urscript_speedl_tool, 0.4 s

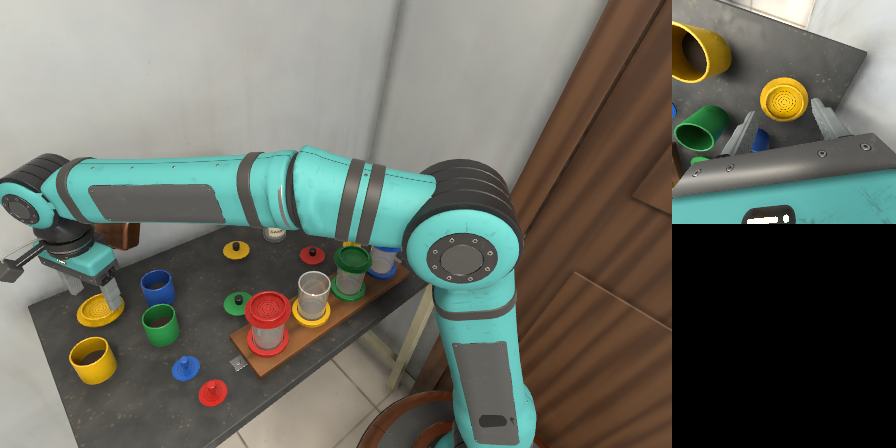R -365 561 426, 0 100 0, -94 0 33, 74. Camera 613, 7 63 77, 99 -12 0

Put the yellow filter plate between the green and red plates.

speedl(in_tool([0.000, 0.001, 0.033, 0.00, 0.00, 0.00]), a=5)
rq_move(84)
